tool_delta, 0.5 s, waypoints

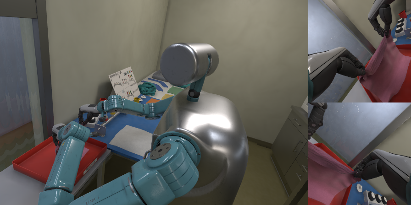R -279 536 791, -32 94 9, -91 -33 25, 0, tips 14 39 125, 22 50 125, 4 49 127. L -313 541 620, -25 94 21, 72 33 -61, 0, tips 14 -39 125, 21 -48 125, 4 -48 125. Base. Camera 724, 7 41 91, 98 -17 0

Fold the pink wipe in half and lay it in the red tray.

R498528546501500500500t506536482i497479489m500487492 L484475545498501500500t505465482i497522489m501511494 B500500500
